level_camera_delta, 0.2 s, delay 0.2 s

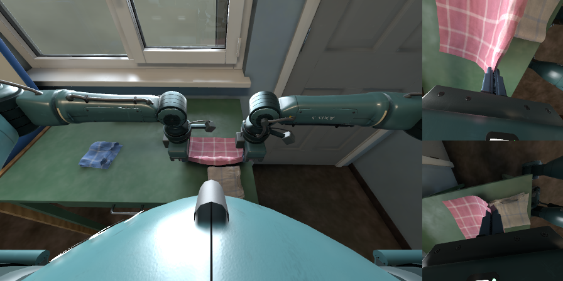R 114 415 276, 0 100 6, 0 6 -100, 2. L -87 416 279, -1 100 7, 1 7 -100, 2. Base. Head 0 50. Camera 1269, 0 76 65, 100 0 0

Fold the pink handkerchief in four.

R500500503498500500501 L500500503499500500501 B500500500
